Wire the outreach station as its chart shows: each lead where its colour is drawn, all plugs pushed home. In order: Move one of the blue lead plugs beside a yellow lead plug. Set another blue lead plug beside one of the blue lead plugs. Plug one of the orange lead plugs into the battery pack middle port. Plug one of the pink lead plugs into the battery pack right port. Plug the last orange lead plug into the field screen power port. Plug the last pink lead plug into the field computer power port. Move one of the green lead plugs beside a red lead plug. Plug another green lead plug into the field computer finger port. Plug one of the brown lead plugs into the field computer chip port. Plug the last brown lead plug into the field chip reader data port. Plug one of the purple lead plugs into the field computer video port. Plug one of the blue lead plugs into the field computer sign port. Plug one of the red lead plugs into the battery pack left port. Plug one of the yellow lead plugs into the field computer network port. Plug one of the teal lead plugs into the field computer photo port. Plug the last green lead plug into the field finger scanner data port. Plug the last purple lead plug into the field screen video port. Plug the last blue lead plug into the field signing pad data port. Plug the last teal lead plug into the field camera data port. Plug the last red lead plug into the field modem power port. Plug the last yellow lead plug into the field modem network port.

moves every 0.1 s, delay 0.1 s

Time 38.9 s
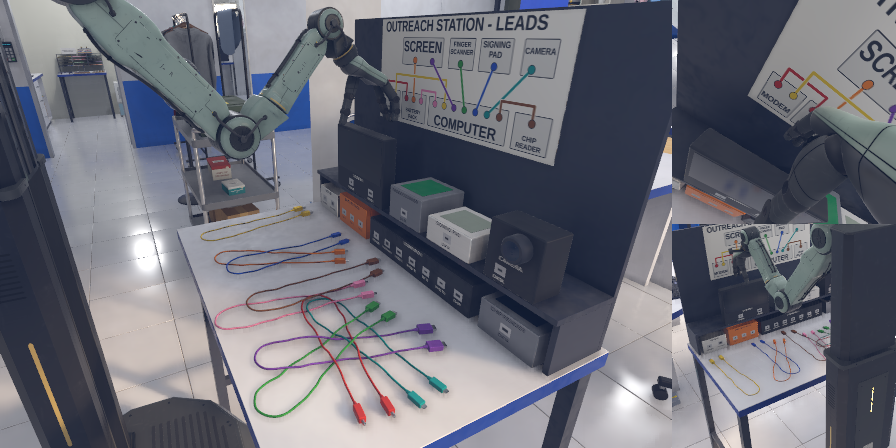C524 R519552544500600500592500539115t519487648i527625649m505626650r484626645e439552493

hold
R494499497
R484499492
R472500485500501500500
R462501477501503500500
R460504472502507501500
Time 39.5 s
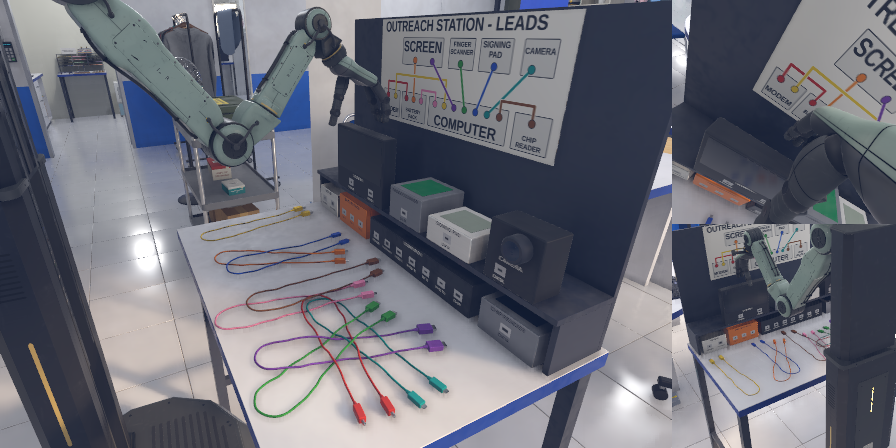C524 R510552539501600501593499538115t519487648i527625649m505626650r484626645e435555491

R464508469502511502500
R469512468503515502500
R472515467503517502500
R477514472503515502500
R483510479502511502500
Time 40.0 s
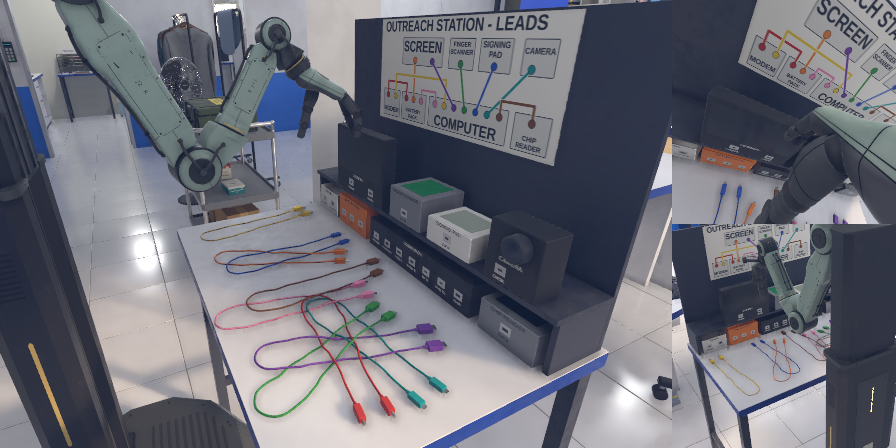C524 R491557523500600507599499513115t519487648i527625649m505626650r484626645e418566480

R490506487501507501500
R497503495
hold
hold
hold
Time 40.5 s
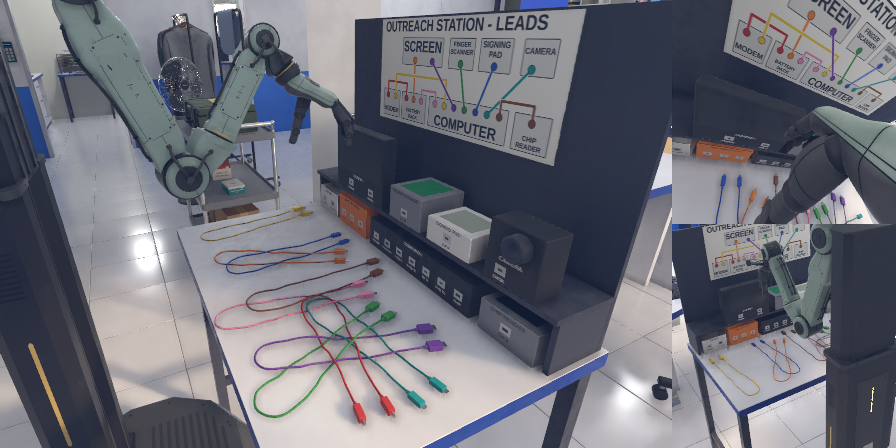C524 R488559518500600509600499505115t519487648i527625649m505626650r484626645e412569476

Rm500498500
Ri497500500m500477498r500488501
Ri495500500m501448482r500451492
R500500500i493500499m502436455r501430465
Rm502454450r503441438
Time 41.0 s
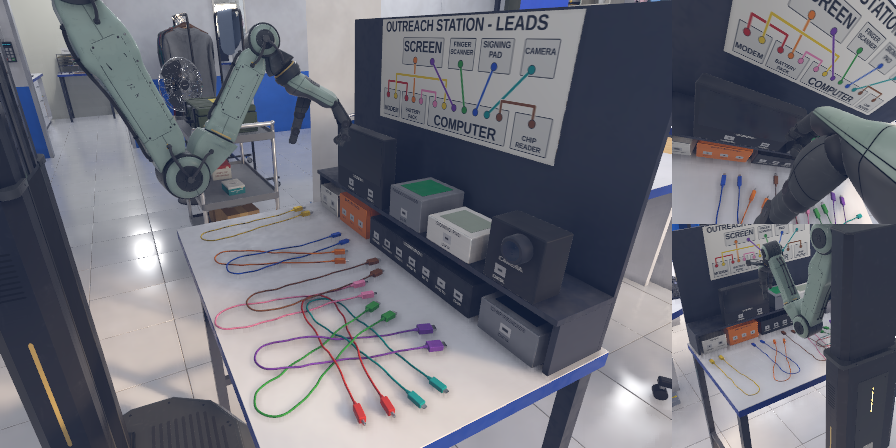C524 R488559518500600509600500505099t519487648i523624649m506585640r484592643e412569476

Rm502480465r502472445
hold
Rm500498492r501500491
Rm500500494
hold
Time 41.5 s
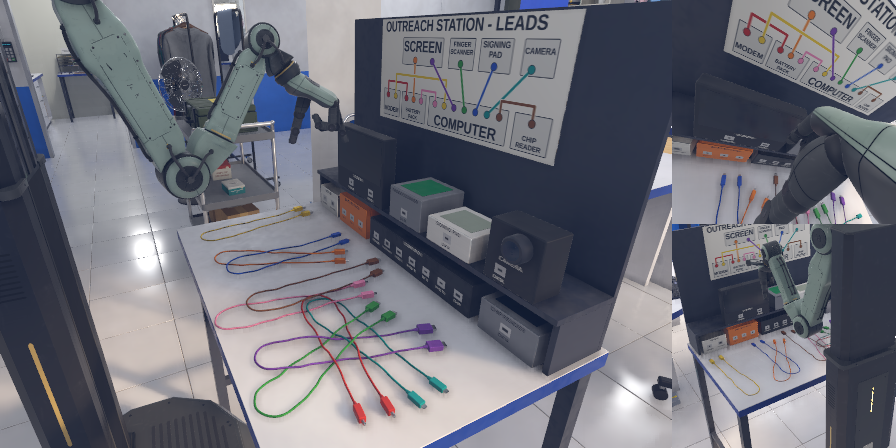C524 R488559518500600509600500505080t520487647i520621650m508552594r487548581e412569476

R500499500e505503504
Re509507506
R500500500e509508506
R500501500e507506505
hold
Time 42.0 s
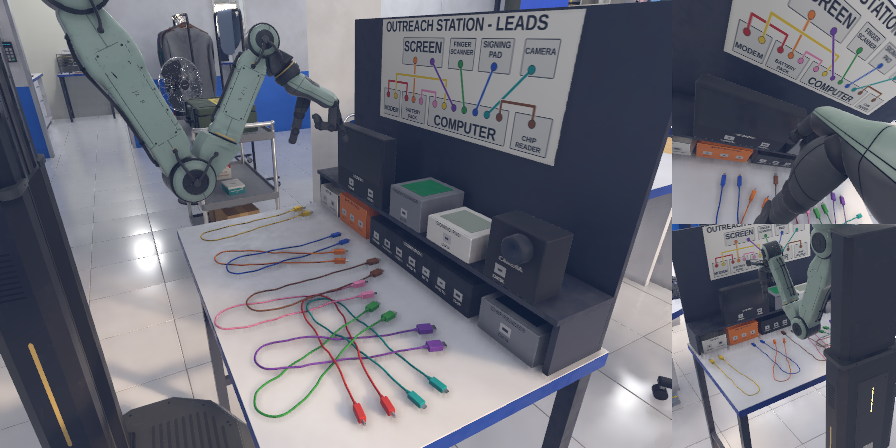C524 R488560518500600509600500505081t520487647i520621650m508553590r487548580e415572478

hold
hold
hold
hold
R500508501501503500500t500503501i500498500
R500518503502507500500t500506501i500494500
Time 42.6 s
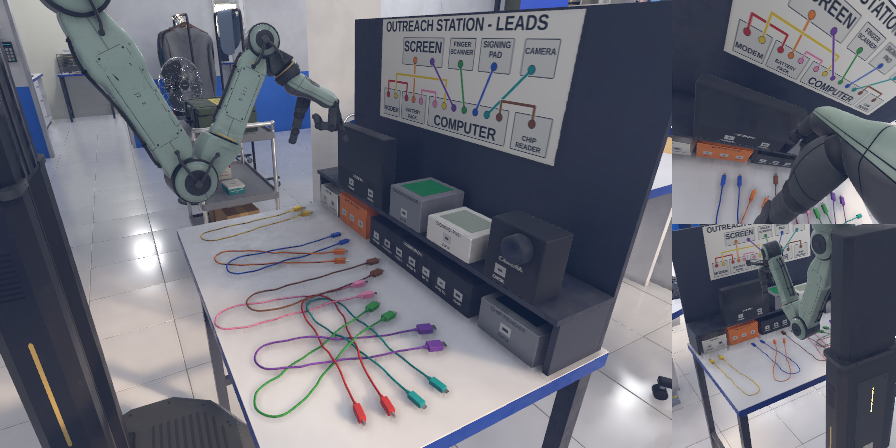C524 R488560518500600509600500505081t520487647i520621650m508553590r487548580e416572478

R500528505504512500500t500509501i500492500
R500536506506515500500t500510500i500493499
R500540506506517499500t500510500i500493499
R500540506506517498500t500511500i500491500
R500540507506517498500t500511500i500490496
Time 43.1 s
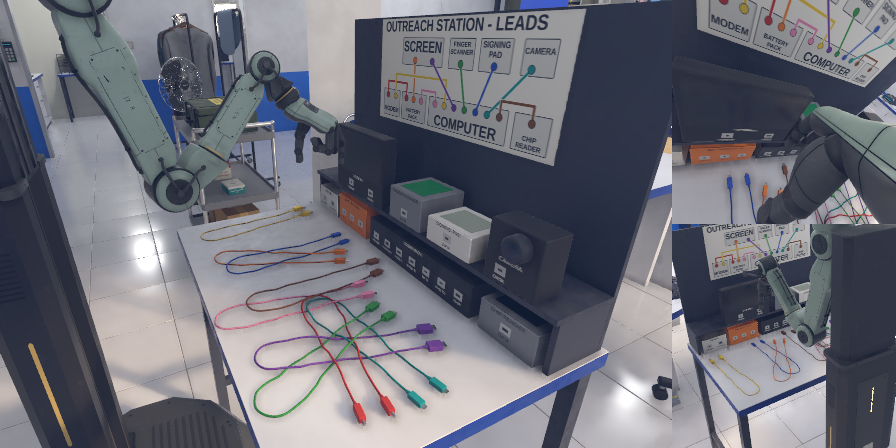C524 R488576521503599517598500481062t520500649i520609650m508553590r487548580e405576473

R500541507506517498500t500510497i500490490
R500541507506517497500t500510490i501490485
R500540507506517496500t501511484i502491485
R500540507506517496500t502509483i502491490
R500540507505517497500t502508489i502491496
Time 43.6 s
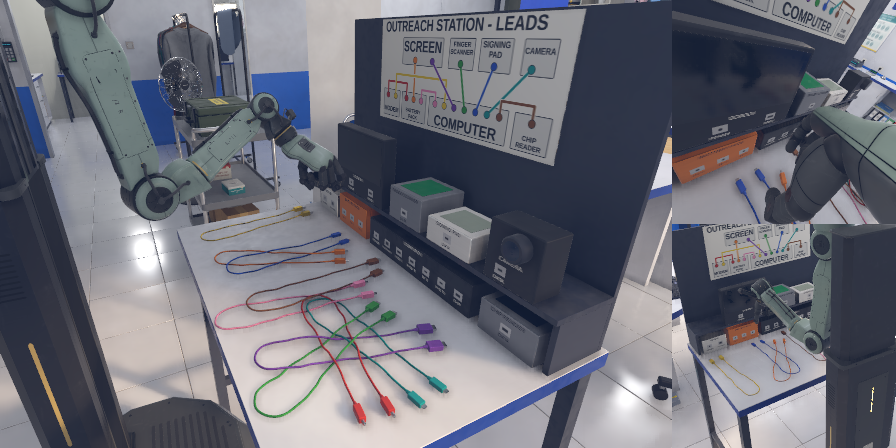C524 R489598525514596525587500450035t520518639i521591635m508553590r487548580e395578467

R500540507505517497500t501508495i501491499
R500540507505517496500t500509499i500495500
R500539507504516495500t500508500i500495500
R500537507504516495500i500496500
R500529506503513496500t500501500
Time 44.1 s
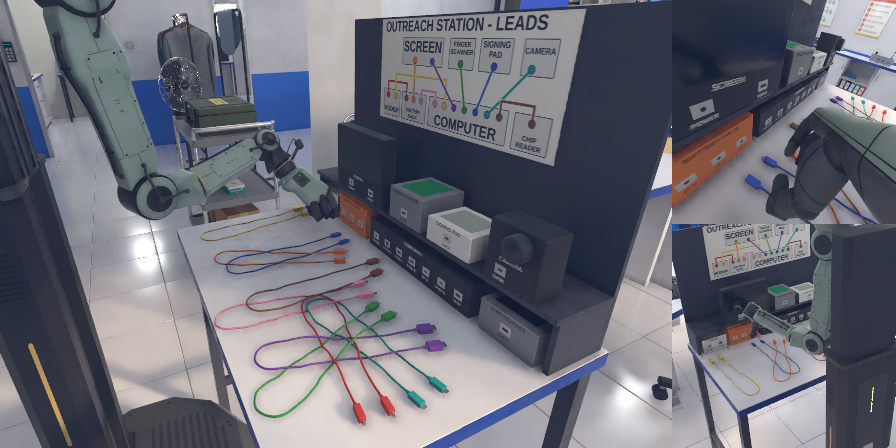C524 R490619529528592526568500427018t522530629i523580630m508553590r487548580e395578469

R500521504502509498500t500501500i500498500
R500511501t500502500
R500502500501501500500t500500499i500498499
Rt501504498i501495498m500500498r500500498
Rt500502500i500500501m500499500r499500500
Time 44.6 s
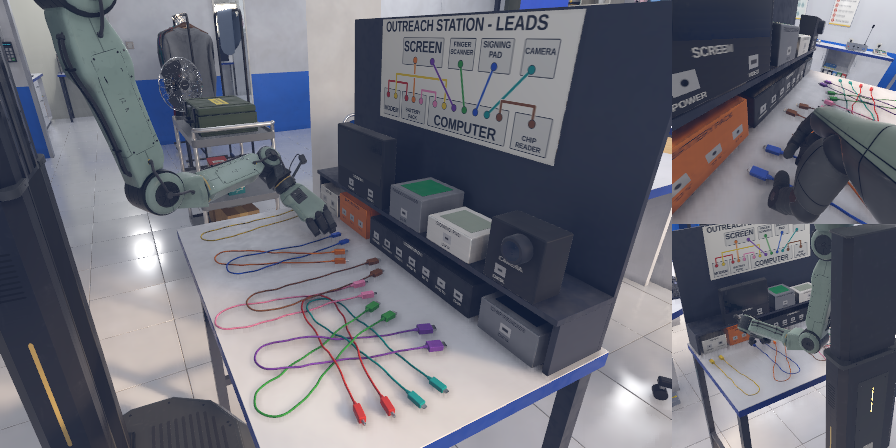C524 R490631531538589525554500416011t522534629i523576630m508553590r487548580e397577472

R501501501t500503500i500498500m500500499r500500499
R504504504t500500501i500503501m500500501r500500501
R507506507i500502500
R510511511
R512514513
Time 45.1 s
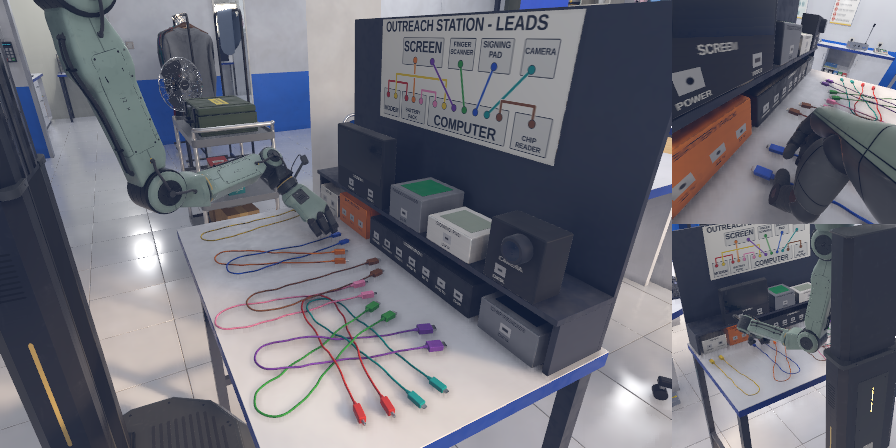C524 R492632533537589525555500416008t522537629i524576631m508552589r487548579e398577474

R509515509
R504513504
R499508503
R497503504
R498504503
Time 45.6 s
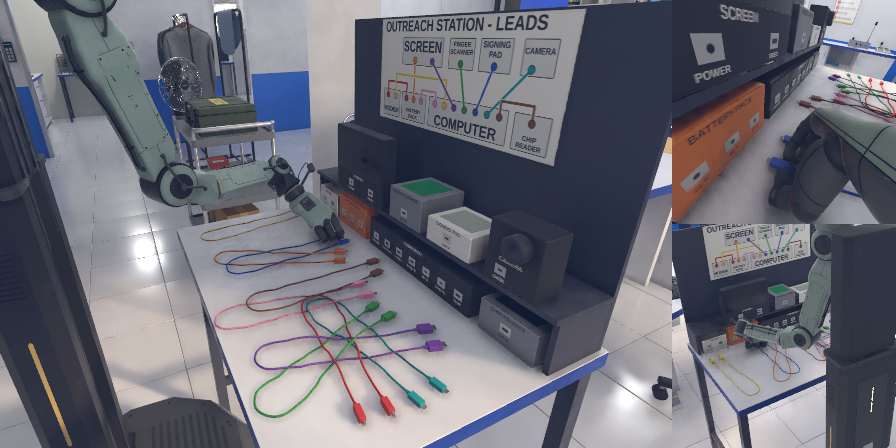C524 R495639537537589525554500416009t523536629i524577631m508552589r487548580e402575480

R499506502
R500505501
hold
hold
R500503500t500502501i500497501
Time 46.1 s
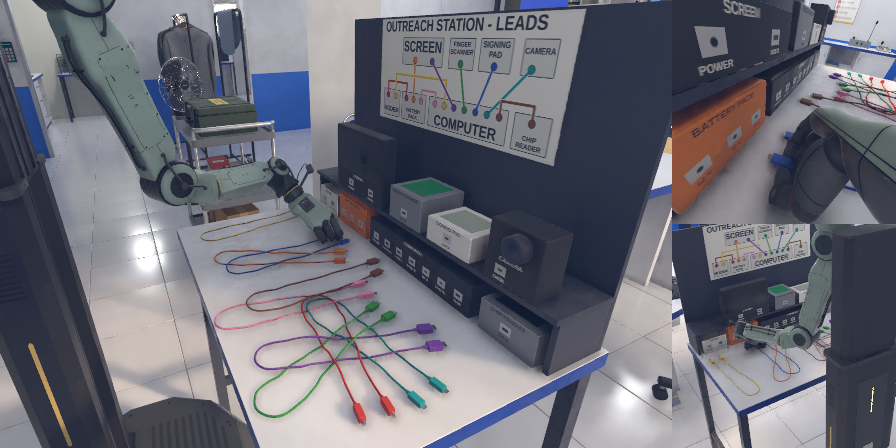C524 R495640538538589525555500416008t523537628i524577630m508552589r487548580e403575480

R500502500t499504501i500496501
Ri500495500
Ri500495500
R499502499t500501500i501495500
R499501499t500497500i500499500
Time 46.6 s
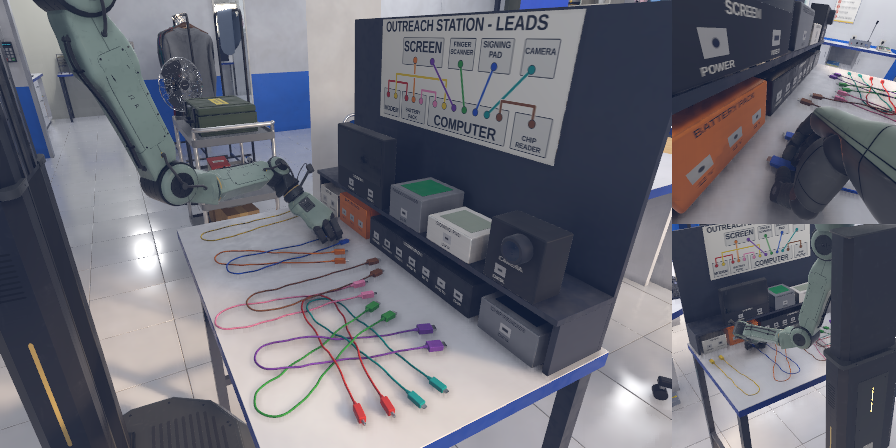C524 R495640538538589525555501416002t523541629i524572631m508552589r487548580e403575480

R499494499t500506497i501493496m500500498r500500498
R497486501t502515492i503486491m500500496r500500496
R490485505500497499500t502517491i503485491
R481489509500495499500t501513494i502487493m500500496r500500496
R471493516500492500500t502512495i502488494m500500496r500500497
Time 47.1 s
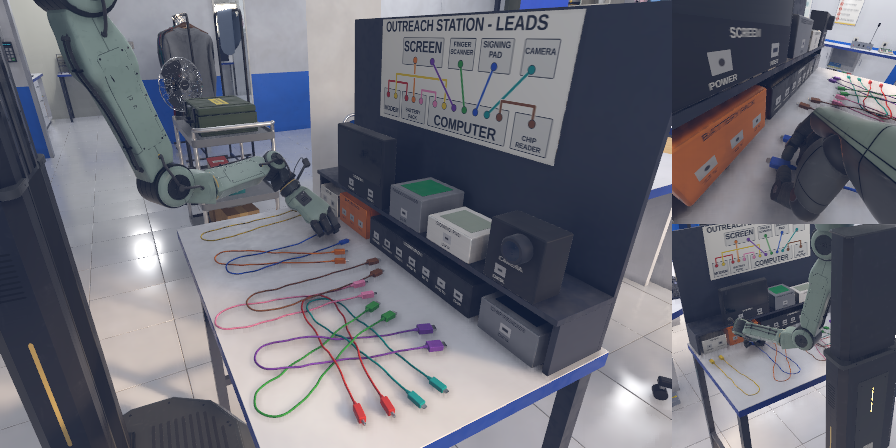C524 R492635540537589526557500418000t522541627i524570630m508552586r487548576e401576479

R465496524500489500500t501511496i502489495m500500496r500500497
R467498529500488500500t502513494i503487493m500500496r500501497
R473501530500489501500t502515493i502485491m500500496r500501497
R483507524500491501500t503517491i503482489m500500496r500501497
R491512516500494500500t503520489i504480487r500501497
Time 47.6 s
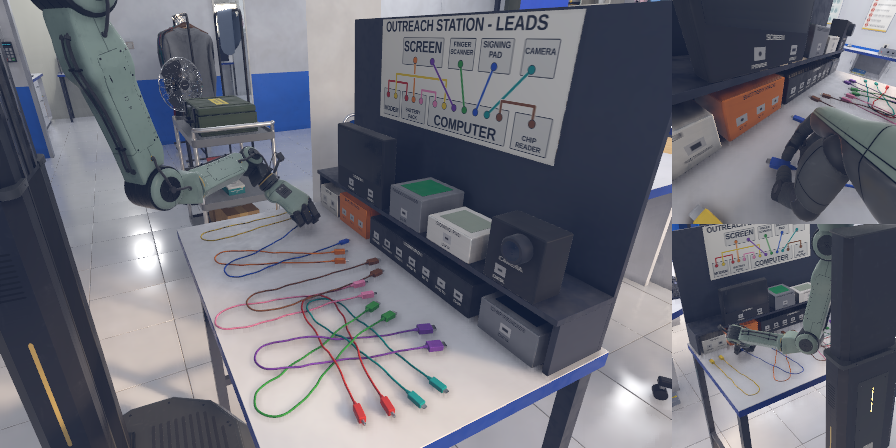C524 R475634554532589532572500430000t522542628i524570631m508552579r487549571e395577477

R496515507t504522488i505479486m500501498
R499514502t503520489i504480487m500501498r500501498
R500508500t503518491i503482489m500501498r500502498
Rt503514493i503486491m500501498
Rt502509496i501489494m500501498r500501498
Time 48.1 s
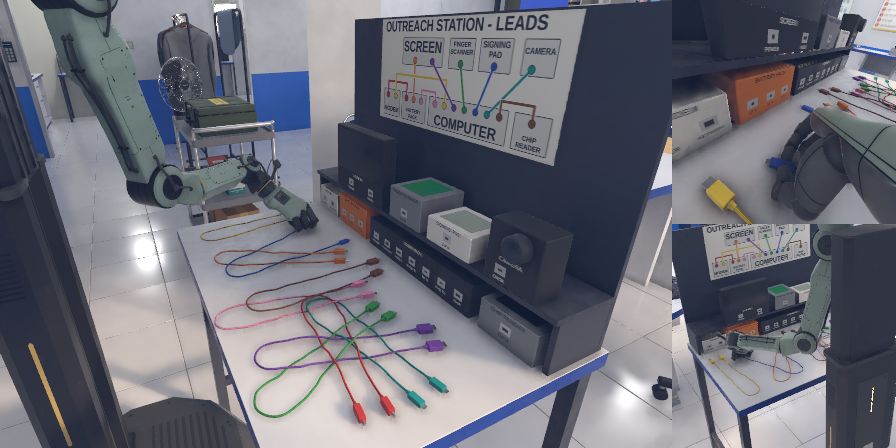C524 R473640557531589533574499433000t522542628i526570631m508554575r487552567e395576479

Rm500501499r500500499
Ri501490494m500500501
hold
Rt501507497i501492496m500500501r500500501
Rt500502499i500497499m500500499
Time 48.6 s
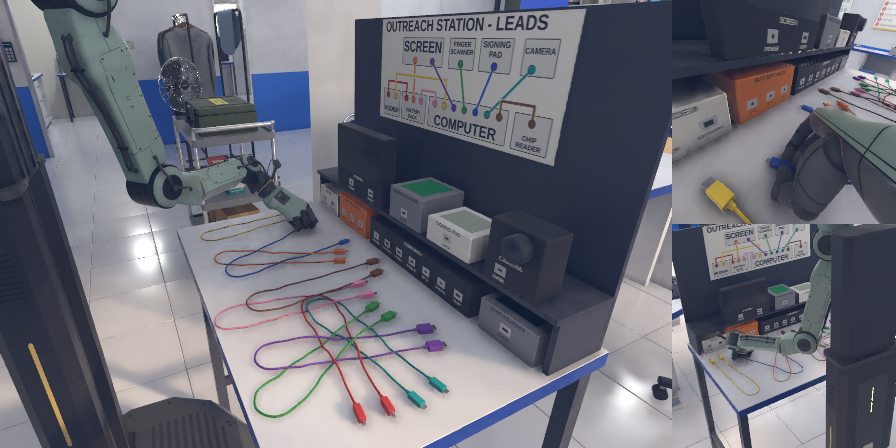C524 R473640557530589533574500433001t522542628i524570631m508554575r487552566e395576479

Rt500499500i500501500r500500499
Rr500500499
Rt500499500i500501500
Rt500499500i500501500
Rt500497500i499503500m500500501r500500501
Rt500494500i499507499m500499505r500498505
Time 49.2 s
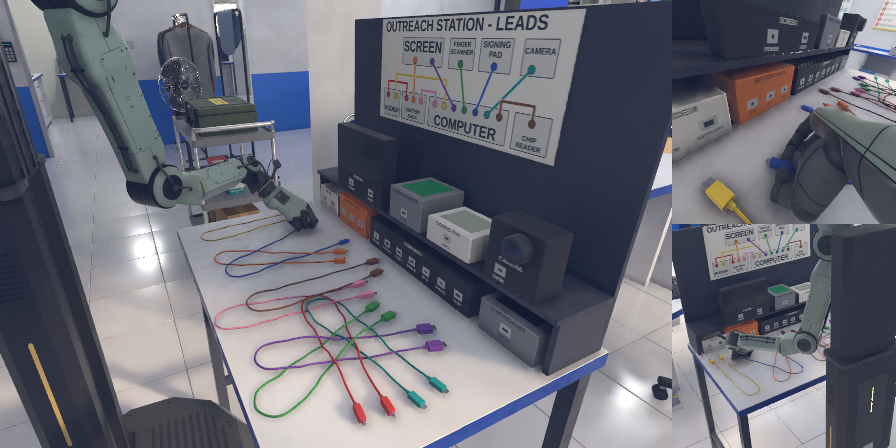C524 R473640557530589533574500433004t522540628i524572631m508554574r487552566e395576479

Ri499506499m500497508r500497509
Ri500503499m500498509r500497509
Rm500499508r500499507
Rm500501507r500500505
R500499500
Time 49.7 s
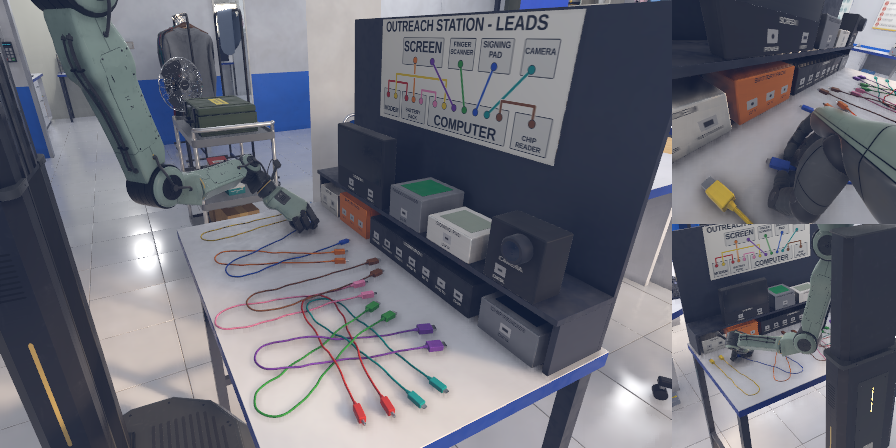C524 R473640557530589533574500433011t522534628i524578630m508552586r487549577e395576479

R500491500r500500502
R501482498t500501500m500500501
R504480492500502500500
R508483485500505500500
R514486475500508500500
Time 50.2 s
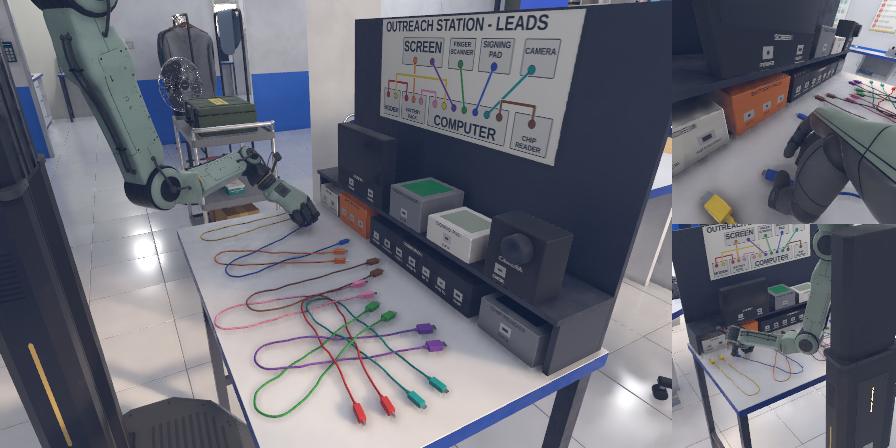C524 R475633554531589533573500431011t522535628i524578630m508552589r487549579e395577477

R519488465500510500500
R522492459500512500500
R524497457500512500500
R527503460500512500500
R528507464499512499500
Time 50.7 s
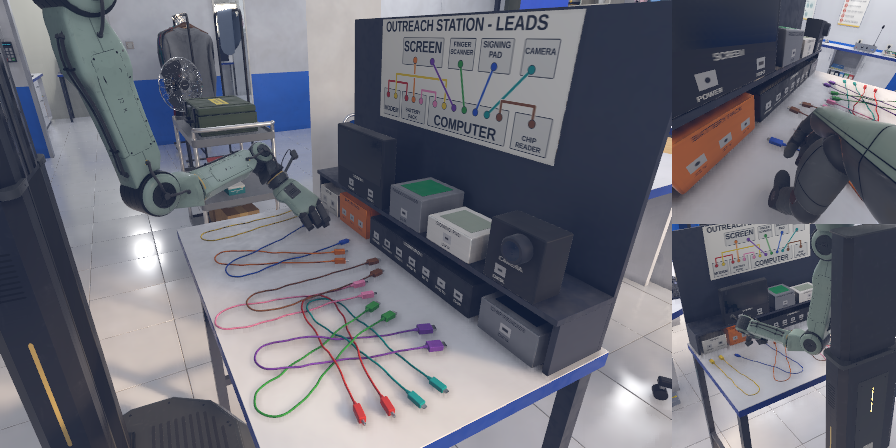C524 R486629533536589526557501418011t522535628i524578630m508552589r487549579e395578472

R524507473499510499500
R517506483499507500500
R509503492
R503501498500501499500
hold
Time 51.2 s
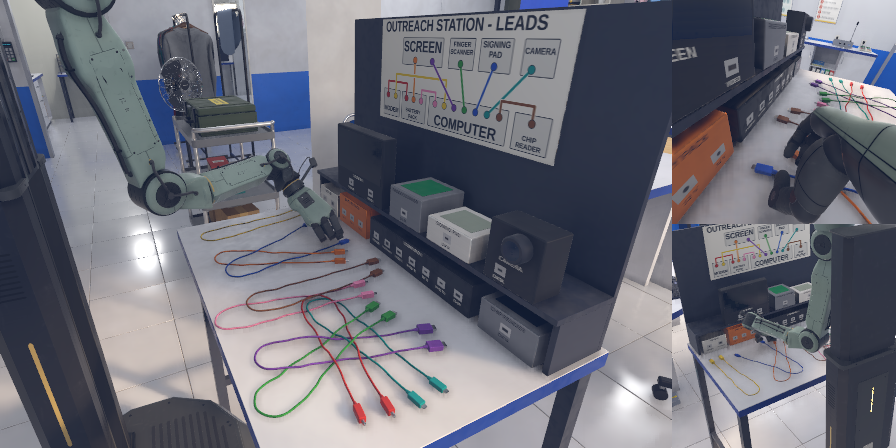C524 R496631522539590521546500411011t522535628i524578630m508552589r487549579e398577472

hold
R504503503498500499500
R508506505496500498500
R511508507494500497500
R512510507494501497500
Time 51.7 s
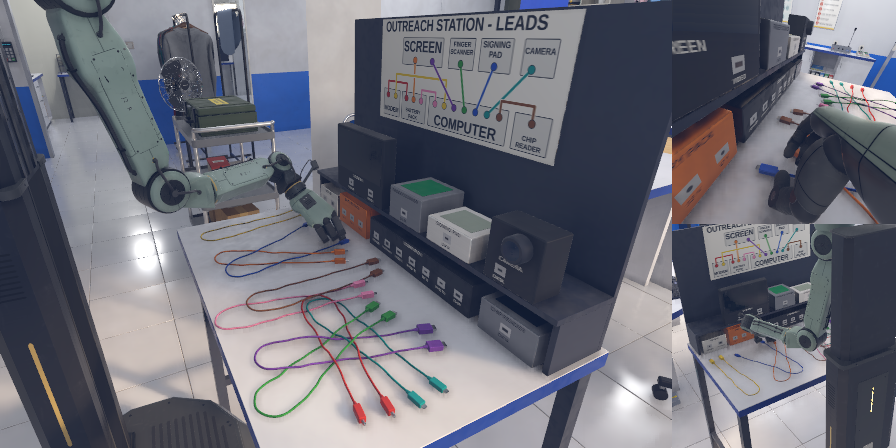C524 R498633523541589518546497411011t522535628i524578630m508552589r487549579e400577474

R508513505496501498500
R503513502498500499500
R500508503
R498504504501500500500
R498504503506500502500
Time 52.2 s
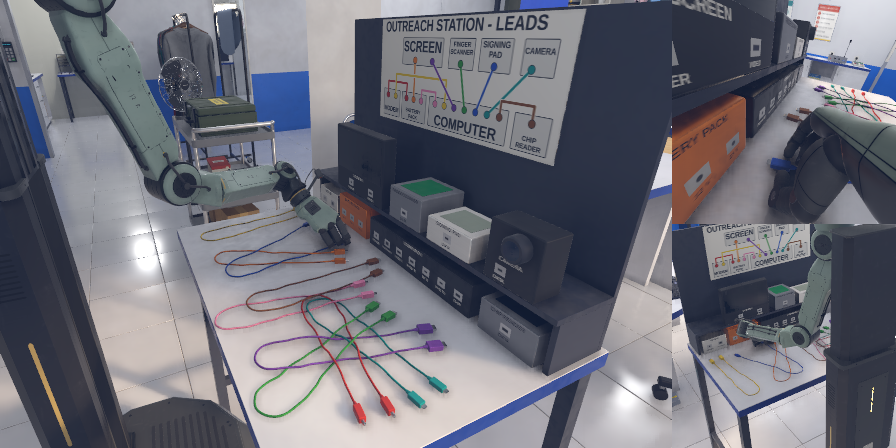C524 R501639526544589512545489412011t522535628i524578630m508552589r487549579e404575480

R499505501509500505500
R500504500506500504500t500500501
hold
hold
R500502500500500500500t500502501i500497501
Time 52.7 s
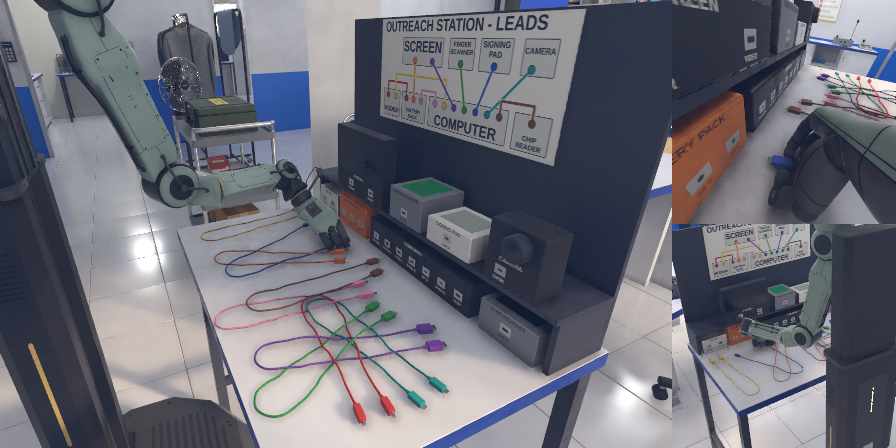C524 R501640527540589520545500411010t522536628i524578630m508552589r487549579e404575478

Rt500503501i500496501
R500501499i500495501
Rt499503500i500495500
Ri500495500
Ri501494500
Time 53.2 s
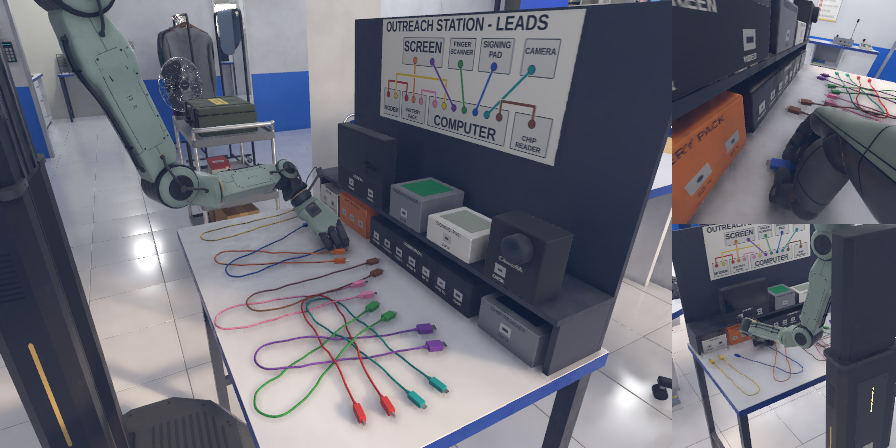C524 R501640527540589521545500411004t523539629i524572631m508552589r487549579e404575478

Rt499498500i500499500
Rt501506497i502493496m500500499r500500499
R500497501t502516492i503485490m500500496r500500496
R500489501t502522488i504480487
R496485501500498500500t501517491i503484490m500500496r500500496
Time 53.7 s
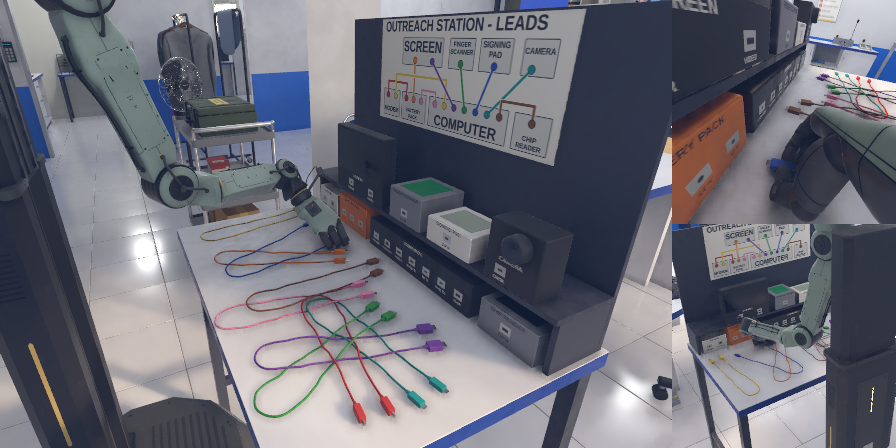C524 R501639527540589520545500411001t523540628i524569630m508552587r487549577e404575478

R488488502500495500500t501515493i503485492m500500496r500500497
R478492505500492500500t500510496i501489495m500500496r500500497
R469494508500489500500t500511495i500489494m500500496r500501497
R465496513500486500500m500500496r500501497
R468498517500484500500t502514493i503487492m500500496r500501497
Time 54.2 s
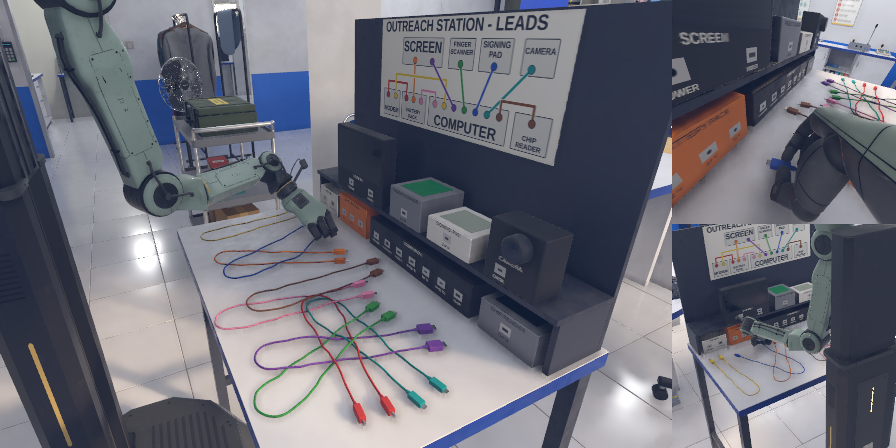C524 R489634530537589526558500419001t523541628i524569631m508552581r487549572e396578471

R475500520500484500500t502516492i503484490m500500497r500501497
R482501521501485500500t503518491i504482489m500501498
R488505519501488500500t502520489i502480487m500501498r500501498
R492511513500492500500t502522488i502479486m500501499r500501499
R496513507500495500500t503521489i504480487m500501499
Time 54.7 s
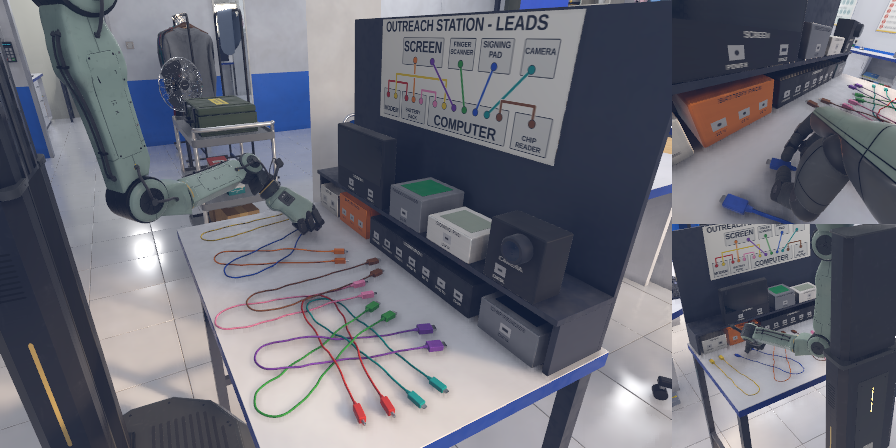C524 R478635541529589534577499436001t522541628i525569631m508553576r487551568e390579465

R499514503t503518490i503482488r500501499
R500511500t503516492i503484490
R500504500t503512494i503487492m500500499
Rt502509496i501489494
R500500500
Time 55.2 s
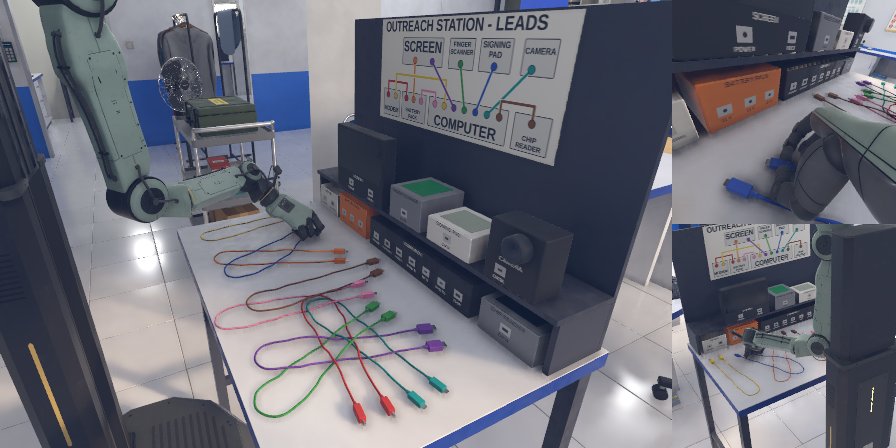C524 R477640542528589535579499439001t523541628i527569631m508554575r487552567e390579465

hold
Rm500500501
Rt501505498i501495497
Rt500501500i501500500m500500499
Rt500499500i500501500m500500499
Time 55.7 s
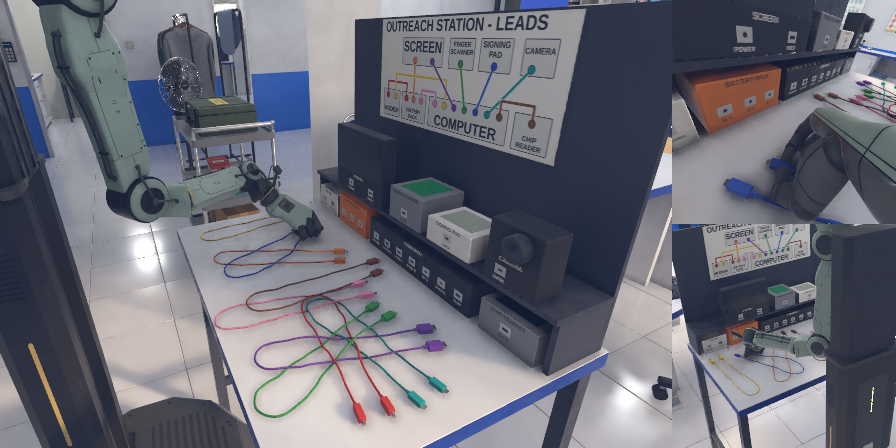C524 R477640542528589535579499439002t523541629i525569631m508554575r487552567e390579465

hold
Rt500499500i500501500
Rt500499500
Rt500494500i500505499m500500501r500500501
Rt500492501i499508499m500499507r500498506
Rt500494500i499506499m500497509
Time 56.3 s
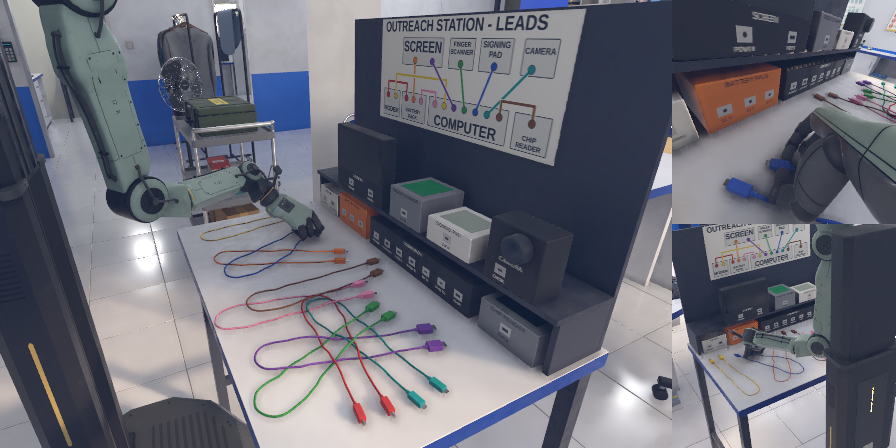C524 R477640542528589535579499439006t523538629i525572631m508554574r487552567e390579465

Rt499498500m500498509r500499506
Ri499500500m500500507r500499506
Rt499501500m500501506r500499506
R500494500r500499505
R500485499500501500500
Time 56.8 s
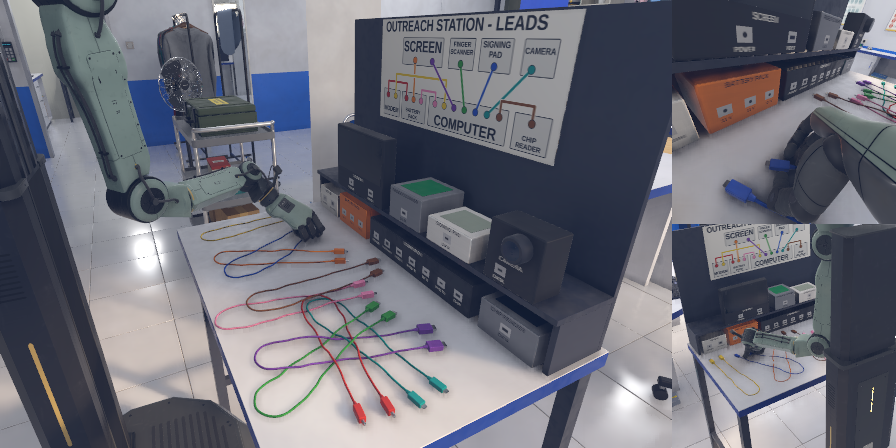C524 R477640542528589535579500439013t522533629i523578630m508552588r487549578e390579465

R502480496500503500500t500501500
R505482491500507500500t500502500
R508486485500511500500
R511488479500515500500
R514490474500518500500
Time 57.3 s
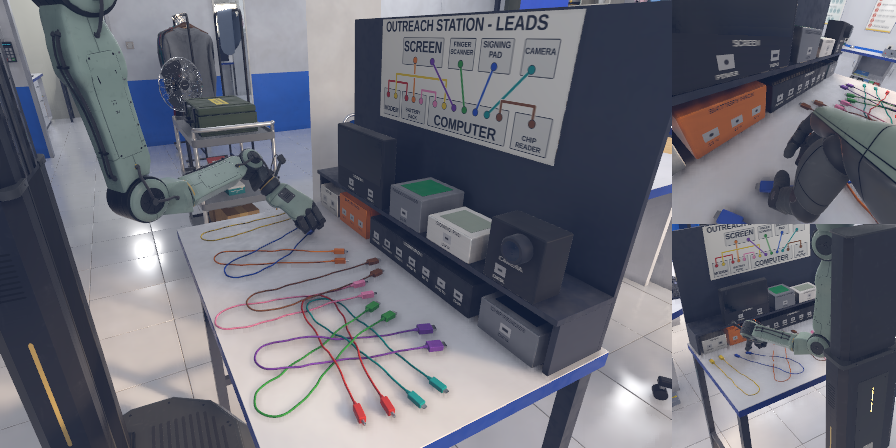C524 R479631538531589533572500431011t522535629i523578630m508552589r487549580e390579465

R515494471500519500500
R515498470499519500500
R515501470499519500500
R513503471500519500500
R511505472500519500500
